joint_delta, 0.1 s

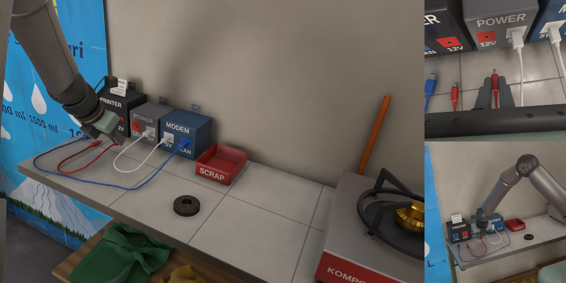R joints -39 37 -2 103 -62 24 96, 577 309 46, 57 -4 -82, -6 -100 0, 11. Torso joints 492. Camera 22 -224 464, 80 36 -48, 45 -89 8

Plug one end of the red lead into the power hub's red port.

R556511544450540506397489
